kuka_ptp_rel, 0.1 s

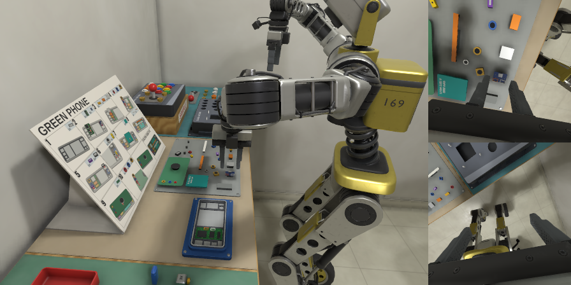R joints 125 50 -90 125 -57 98 -103, 299 -165 272, 0 0 -100, 0 -100 0, 110. L joints 104 58 -119 130 84 -72 -1, 329 214 44, 0 0 -100, -95 -32 0, 37. Torso joints 412. Base. Camera 118 894 496, 32 -82 -47, -93 -37 2

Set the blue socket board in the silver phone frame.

L: PTP_REL {A1 -0.43, A2 -0.09, A3 -0.20, A4 -0.15, A5 -0.49, A6 0.31, A7 -0.21}
